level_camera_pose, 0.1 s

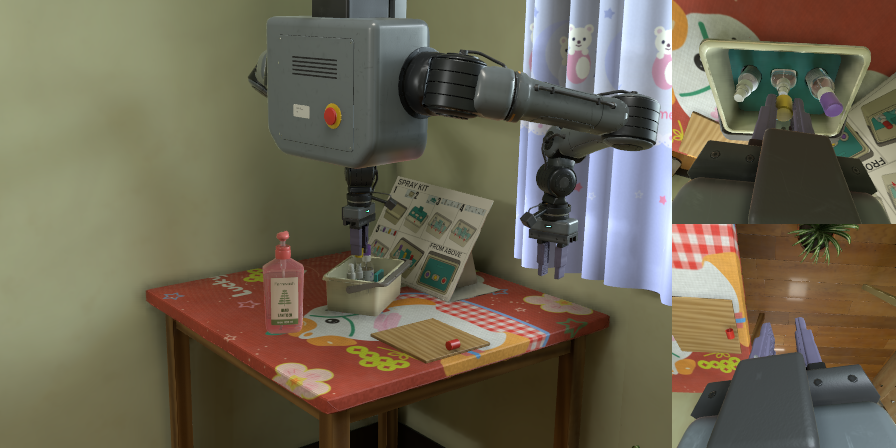R 479 602 1987, 0 100 0, 76 0 -65, 29. L 62 668 2402, 0 100 0, 49 0 87, 21. Base. Camera 815, 0 24 97, 100 0 0
R620651747500600500576500435029 L516667851500600500549500587021 B500500500

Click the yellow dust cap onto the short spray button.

L516671850500600500549500587000
